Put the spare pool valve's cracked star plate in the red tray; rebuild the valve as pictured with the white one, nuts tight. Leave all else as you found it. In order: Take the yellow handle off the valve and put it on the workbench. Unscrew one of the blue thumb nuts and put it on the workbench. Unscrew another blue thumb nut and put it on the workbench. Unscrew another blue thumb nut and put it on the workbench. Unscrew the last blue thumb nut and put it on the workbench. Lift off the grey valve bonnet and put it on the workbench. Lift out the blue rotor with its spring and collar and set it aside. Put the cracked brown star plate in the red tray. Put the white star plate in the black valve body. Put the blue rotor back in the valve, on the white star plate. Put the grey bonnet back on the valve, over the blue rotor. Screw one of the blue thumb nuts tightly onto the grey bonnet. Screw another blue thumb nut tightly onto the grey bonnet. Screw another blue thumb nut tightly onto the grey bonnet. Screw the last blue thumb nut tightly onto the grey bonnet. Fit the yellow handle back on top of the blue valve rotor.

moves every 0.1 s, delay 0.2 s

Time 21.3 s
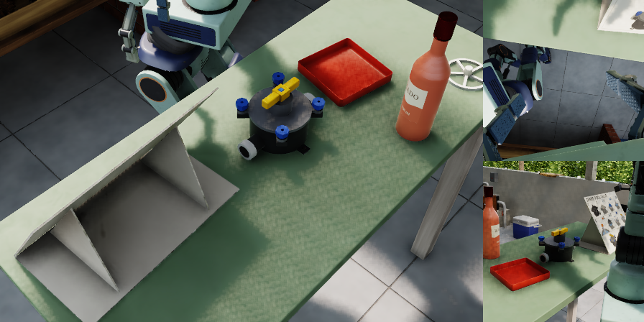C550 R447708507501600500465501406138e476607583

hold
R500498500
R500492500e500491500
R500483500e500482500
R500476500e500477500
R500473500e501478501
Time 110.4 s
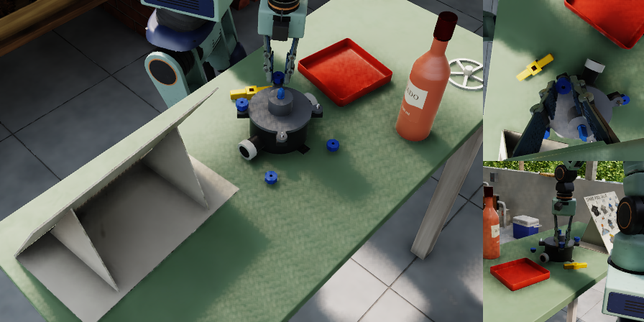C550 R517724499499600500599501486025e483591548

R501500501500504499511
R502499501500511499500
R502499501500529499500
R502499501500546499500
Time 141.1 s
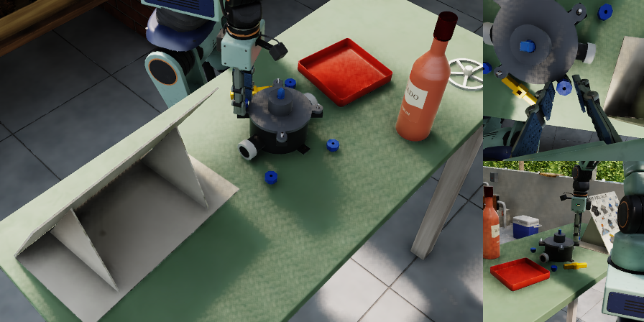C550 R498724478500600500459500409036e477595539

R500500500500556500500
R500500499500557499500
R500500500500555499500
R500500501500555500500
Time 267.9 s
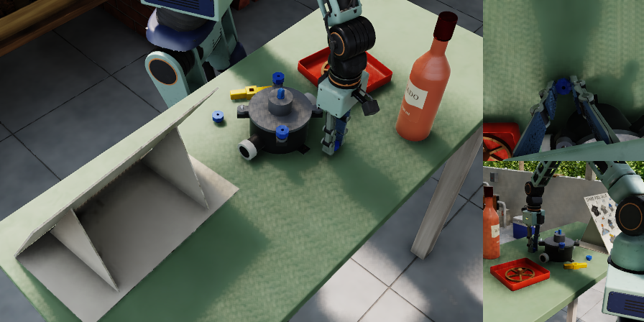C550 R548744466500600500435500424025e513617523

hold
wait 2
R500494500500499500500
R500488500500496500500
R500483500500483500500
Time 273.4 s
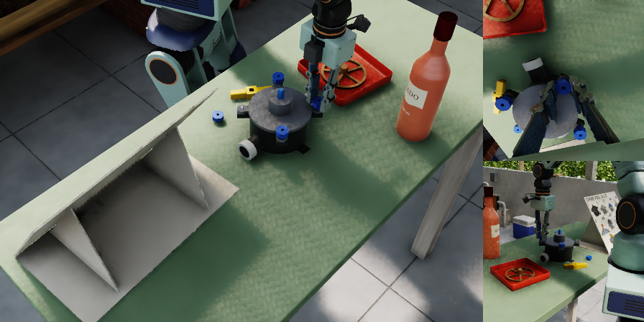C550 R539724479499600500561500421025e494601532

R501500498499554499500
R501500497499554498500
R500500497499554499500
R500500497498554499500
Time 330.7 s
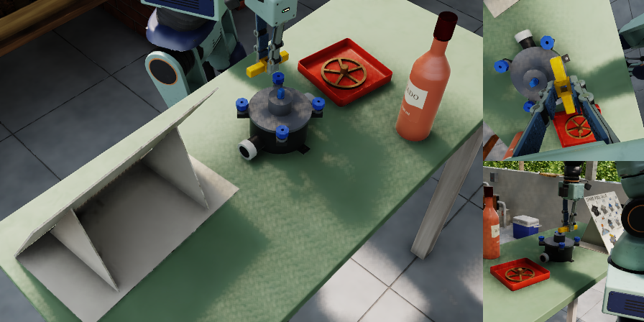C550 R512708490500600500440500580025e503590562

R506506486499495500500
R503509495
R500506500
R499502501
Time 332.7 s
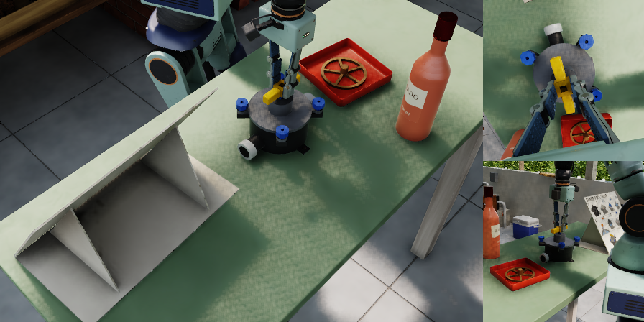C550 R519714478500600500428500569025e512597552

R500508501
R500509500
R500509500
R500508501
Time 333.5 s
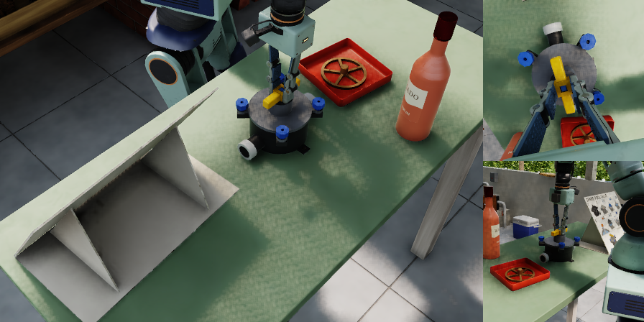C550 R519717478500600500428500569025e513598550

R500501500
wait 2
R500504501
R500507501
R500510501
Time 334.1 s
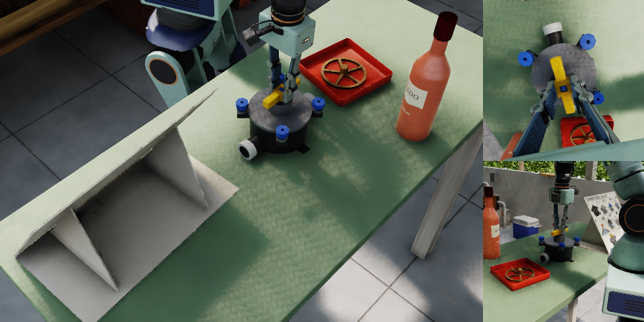C550 R519717478500600500428500569025e513598551

R500513501
hold
hold
R500511501
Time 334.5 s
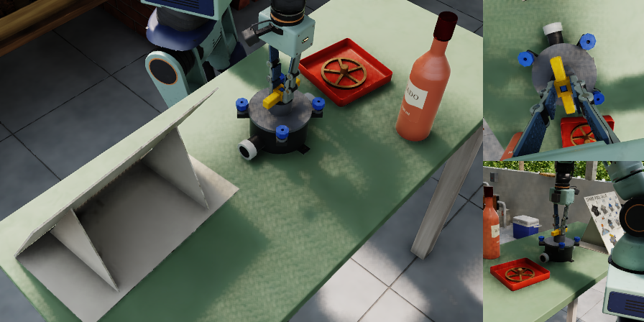C550 R519717478500600500428500569025e513598550

R500507501
R500505501
R500502501500500500519
hold
hold
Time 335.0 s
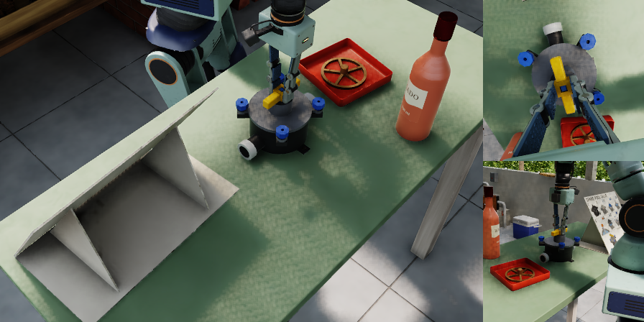C550 R519717478500600500428500569025e513598551

hold
R500498499
R500494499
R500489500500500500536
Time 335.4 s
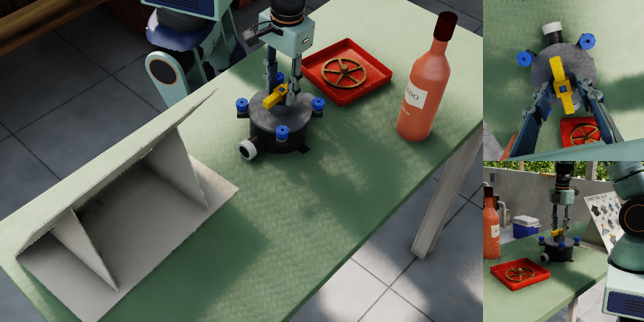C550 R519717479500600500428500569044e513598551

R500480501
R499471502
R496465508
R493463515
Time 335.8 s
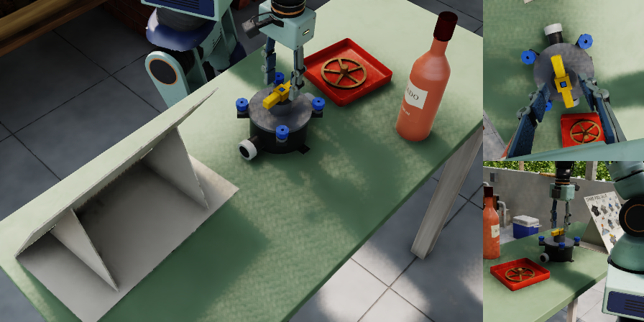C550 R519711479500600500428500569063e511596553

R490469521
R489475523
R492483518501500500500
R495489510
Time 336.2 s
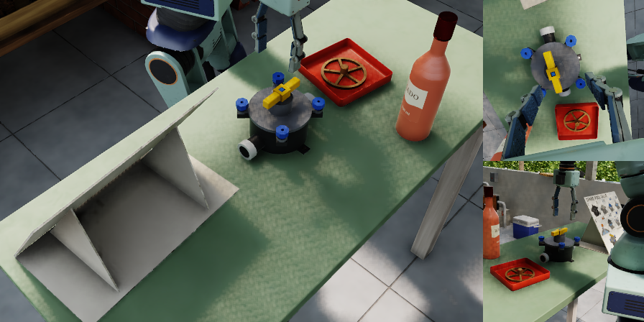C550 R515697486500600499428501569080e501590562

R498496504
R500499501
hold
hold
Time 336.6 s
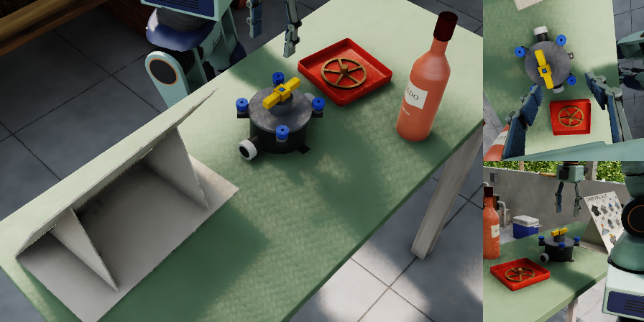C550 R513692490500600500428500569080e494587567

hold
hold
hold
hold
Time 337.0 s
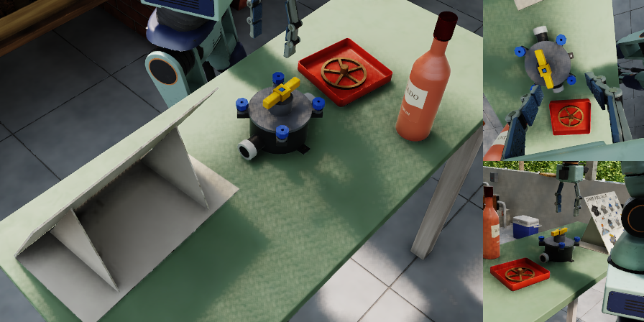C550 R513692490500600500428500569080e494587567

hold
hold
hold
hold
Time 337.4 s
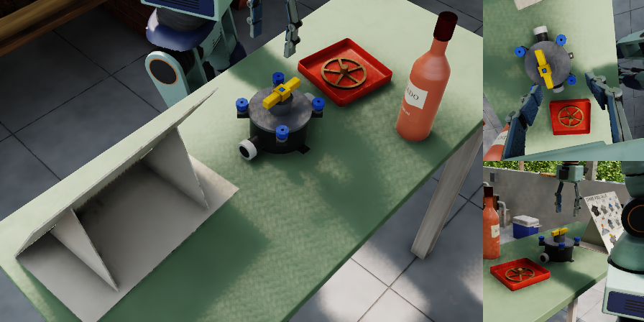C550 R513692490500600500428500569080e494587567

done
